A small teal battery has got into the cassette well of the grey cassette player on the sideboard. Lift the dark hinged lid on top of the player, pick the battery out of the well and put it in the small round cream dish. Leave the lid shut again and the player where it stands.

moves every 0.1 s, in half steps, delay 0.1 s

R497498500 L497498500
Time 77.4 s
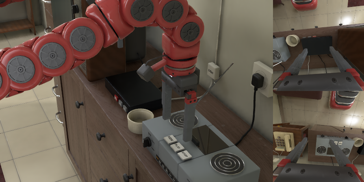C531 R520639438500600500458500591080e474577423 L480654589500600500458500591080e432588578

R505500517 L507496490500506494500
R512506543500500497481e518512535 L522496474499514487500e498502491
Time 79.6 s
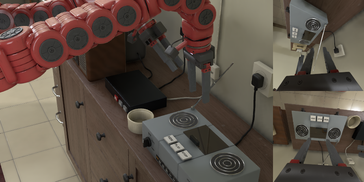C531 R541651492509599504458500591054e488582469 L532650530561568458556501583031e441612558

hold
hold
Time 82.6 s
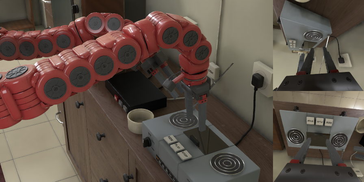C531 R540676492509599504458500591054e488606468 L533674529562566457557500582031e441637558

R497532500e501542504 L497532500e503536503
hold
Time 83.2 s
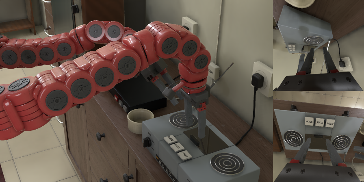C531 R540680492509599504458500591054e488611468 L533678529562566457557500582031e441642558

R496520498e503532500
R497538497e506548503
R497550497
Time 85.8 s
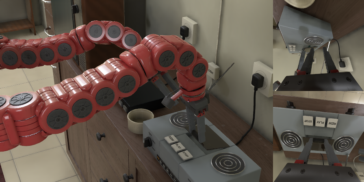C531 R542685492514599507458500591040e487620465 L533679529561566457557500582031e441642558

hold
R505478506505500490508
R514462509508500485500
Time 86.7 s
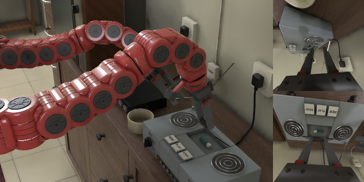C531 R550674496530594514458500591040e486620464 L532678529562566457557500582031e441642558

R551482526509500478500
R547490525509500481500 L497498500
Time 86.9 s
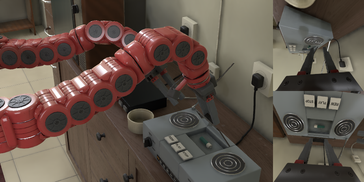C531 R554672498536592517457500591040e486619464 L532679529562566457557500582031e441642558

R532494517506500486500
R517498509
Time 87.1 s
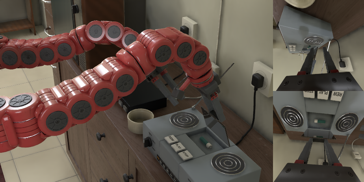C531 R558671500540590519458500591040e487619465 L533679529561566457557500582031e441642558

hold
R499498501500500497500
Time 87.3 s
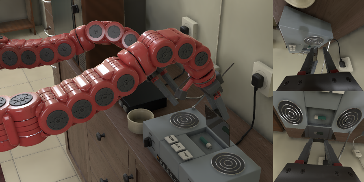C531 R559671501542589520458500591040e487620465 L532679529561566457557500582031e441642558

hold
hold
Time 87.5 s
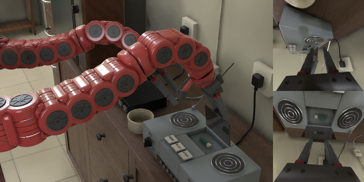C531 R559671501542588520458500591040e487620465 L532679529562566457557500582031e441642558

hold
L505506470501502501500
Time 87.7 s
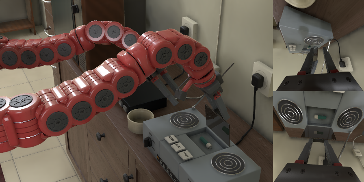C531 R559671501542588520458500591040e487620465 L532679529561566457557500582031e441642558

L515512440503504503500
L528520403
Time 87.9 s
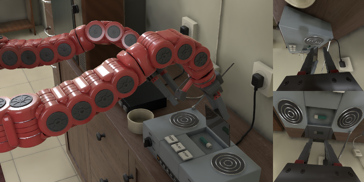C531 R559671501542588520458500591040e487621465 L533679527561566457558500582031e442641556

L541522386503502503500
L554522379
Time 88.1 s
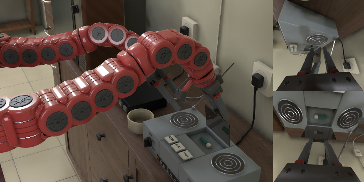C531 R559671501542588520458500591040e486621465 L536681519560567456559500581031e446639551

L564516381500498497500
L562508399500496494500
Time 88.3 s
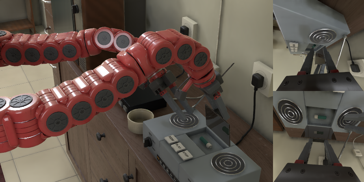C531 R559671501542588520458500591040e486620465 L540683509559568456560501580031e451636543

L554498423500494492500
R499498501 L533496453
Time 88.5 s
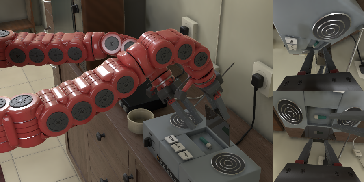C531 R560671501542588520458500591040e486620465 L546684501560567456559500581031e455635535

hold
hold
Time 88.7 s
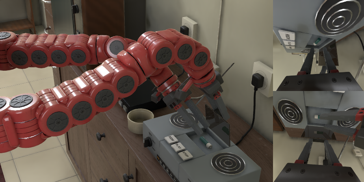C531 R560671501542588520458500591040e487620465 L549684497562566457558499582031e457634532

hold
L496500501
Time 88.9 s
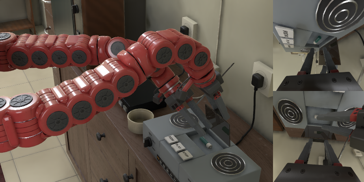C531 R560671501542588520458500591040e487620465 L549684496562566458558499582031e457634531

hold
hold
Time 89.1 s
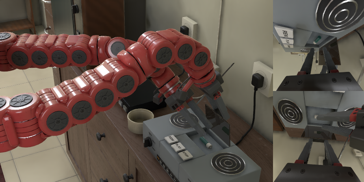C531 R560671501542588520458500591040e487620465 L550684496562566458558498582031e457634531

hold
L494496500
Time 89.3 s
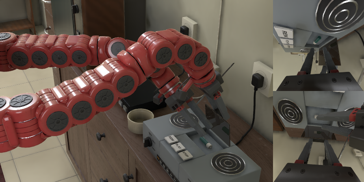C531 R560671501543588520458500591040e487620465 L550684496562566458557498582031e457634531

L494500500
L493522501
L491544502
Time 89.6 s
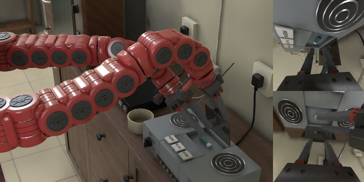C531 R560671501542588520458500591040e487620465 L550685496562566458557498582031e457634531

L491554502
L494546503
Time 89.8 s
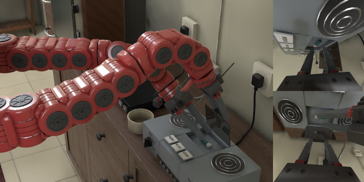C531 R560671501542588520458500591040e487620465 L549690496562566458557499582031e457639531

L496528501
hold
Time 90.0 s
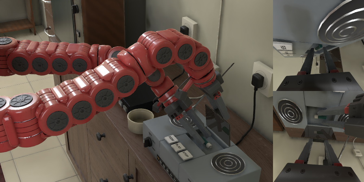C531 R560671501542588520458500591040e487620465 L549693496562566458558499582031e457641530

hold
L494500500
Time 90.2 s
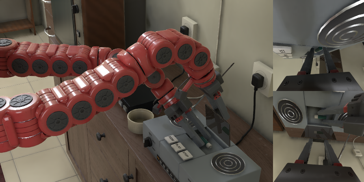C531 R560671501543588520458500591040e487620465 L549694497562566458557499582031e457642530

L494500500500500500497
hold
hold
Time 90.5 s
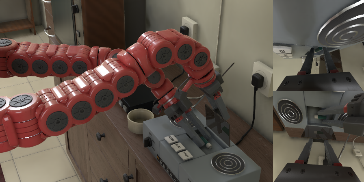C531 R560671501543588520458500591040e487620465 L549694497562566457557499582028e457642530

L494500500500500500497
hold
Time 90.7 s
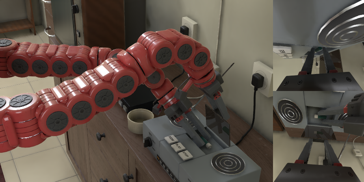C531 R560671501543588520458500591040e487620465 L549694497562566457557499582025e457642530

L494500500501500501497
hold
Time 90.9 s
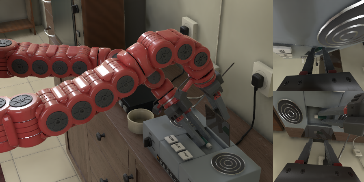C531 R560671501543588520458500591040e487620465 L549694497562566457557499582022e457642530

L494500500501500501497
hold
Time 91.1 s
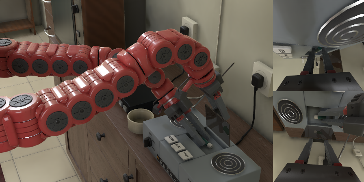C531 R560671501543588520458500591040e487620465 L549694496562566458557499582019e457641530

L493500501500500500497
hold
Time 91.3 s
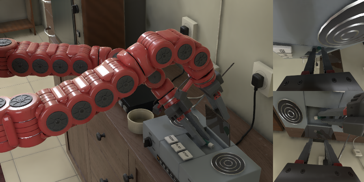C531 R560671501543588520458500591040e487620465 L549694496562566457557499582016e457641530

L494500503500500500497
hold
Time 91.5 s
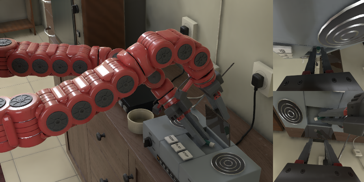C531 R560671501543588520458500591040e487620465 L549694496562566457557499582014e457642530

L494500500501500499497
hold
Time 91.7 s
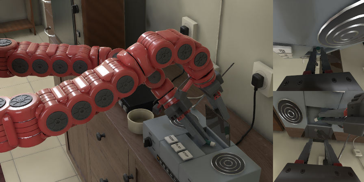C531 R560671501543588520458500591040e487620465 L549694496562566457558499582013e457642530

L496500501500500500497
L496500501500500500500
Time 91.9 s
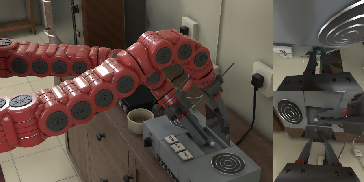C531 R560671501543588520458500591040e487620465 L549694496562566458558498582013e457642530

hold
hold
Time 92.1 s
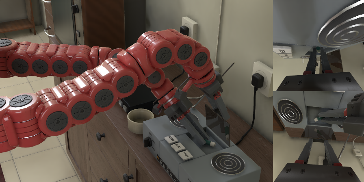C531 R560671501543588520458500591040e487620465 L549694496562566457558499582013e457642530

hold
L488476508501500501500
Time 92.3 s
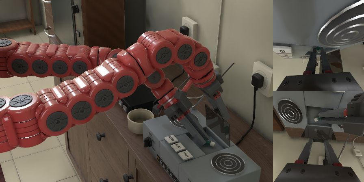C531 R560671501543588520458500591040e487620465 L549694496562566457558499582013e457642530

L481450518501498504500e490464525
L462422538501498507500e478446553
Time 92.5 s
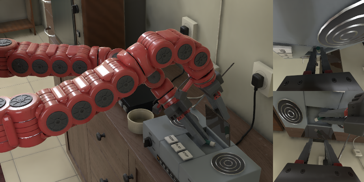C531 R560671501542588520458500591040e487620465 L549691497562566458557499582013e456640532

L441416557501496513500
L422426575504496516500
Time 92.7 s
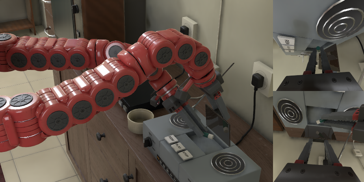C531 R560671501543588520458500591040e486620465 L545685501560568459556500583013e454635537

L412438584505496517500
L401460591505496520500
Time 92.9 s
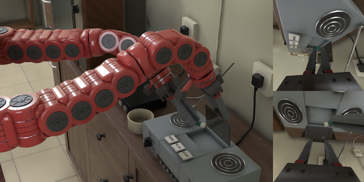C531 R560671501543588520458500591040e486621465 L538679507558571461555501583013e449631543

L399474594503496519500
L397496592505496520500e441518560
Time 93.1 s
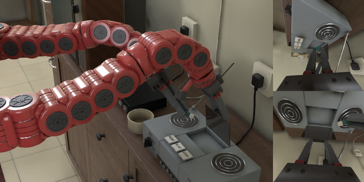C531 R560671501543588520458500591040e486621465 L531677514555575463554503584013e443630549

L396512591505496520500e445548540
L400528589508496520500e454574509
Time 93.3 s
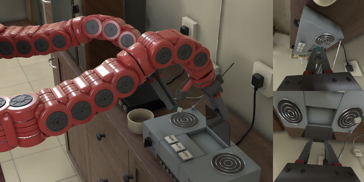C531 R560671501543588520458500591040e486620465 L522677522552578465552504585013e438632553

L404542588508494520500e465588480
R497498500 L409562584508492520500e478590458
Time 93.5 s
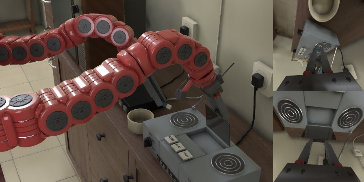C531 R560671501543588520458500591040e487620465 L515680529548581467551504586013e434640552

L415576576508492520500e491586446
L425580561508492520500e499572452
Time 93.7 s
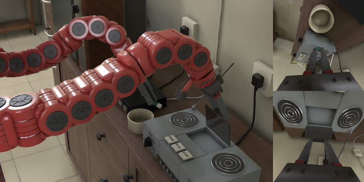C531 R560671501543588520458500591040e487620465 L508685536546584469549505587013e432647547

L442570543508494517500e503552468
L465544524e502530485
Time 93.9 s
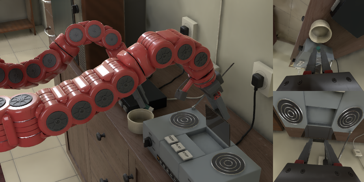C531 R560671501543588520458500591040e486620465 L503691540542586472546506588013e432652543

L481522512
hold
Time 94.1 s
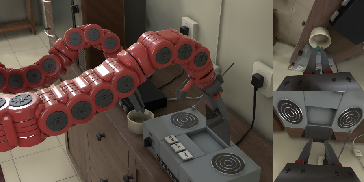C531 R560671501543588520458500591040e487620465 L501694541541587473546506589013e432654542

R496498501
hold
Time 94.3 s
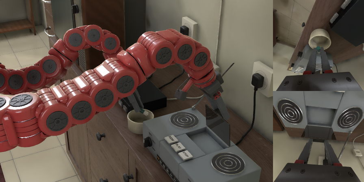C531 R560671501543588520458500591040e486620465 L501694541540588473546506589013e432654542

hold
hold
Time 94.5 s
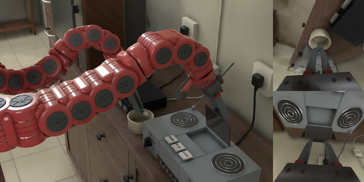C531 R560671501543588520458500591040e486621465 L501694541540588473546506589013e432654542

hold
R497498500 L500496500
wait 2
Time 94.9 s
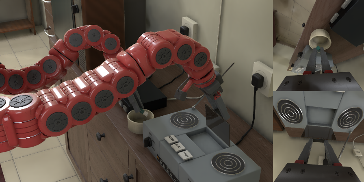C531 R560671501543588520458500591040e486621465 L501694541540588474546506589013e432654542

hold
L499516501
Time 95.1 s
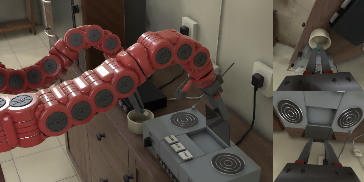C531 R560671501543588520458500591040e486621465 L501694541540588474546506589013e432654542

L497534500
L497552500
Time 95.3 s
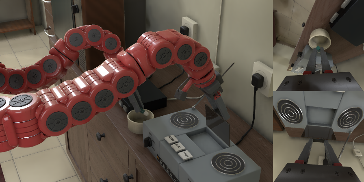C531 R560671501543588520458500591040e486621465 L501695541540588474546506589013e432655542

L497554500
L497548500
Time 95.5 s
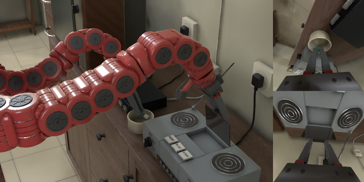C531 R560671501543588520458500591040e486621465 L501700541540588473546506589013e432658541

L499536501
L499520501
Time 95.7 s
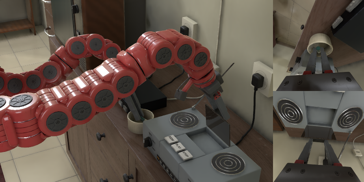C531 R560671501543588520458500591040e486621465 L501704541540588473546506589013e431660541

L497508503500500500510
hold
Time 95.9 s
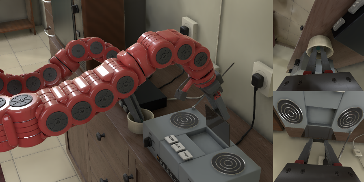C531 R560671501543588520458500591040e486621465 L501706541540588473546506589013e431661541

hold
L497498500
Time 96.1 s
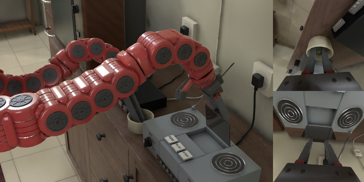C531 R560671501543588520458500591040e486621465 L501706541540588473546506589023e431661541

hold
hold
